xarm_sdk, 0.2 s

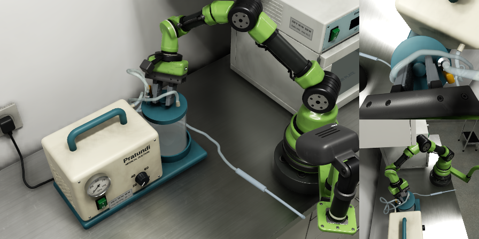R 382 -14 207, 9 49 -87, 99 -17 1, 24. Camera 161 897 1048, 14 -70 -70, -99 -15 -4
arm.set_servo_cartesian([382.2, -14.1, 206.5, 179.7, -29.7, 80.5])
arm.set_gripper_position(218)

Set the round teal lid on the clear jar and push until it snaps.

arm.set_servo_cartesian([381.7, -13.5, 207.5, 179.7, -29.7, 61.0])
arm.set_gripper_position(0)
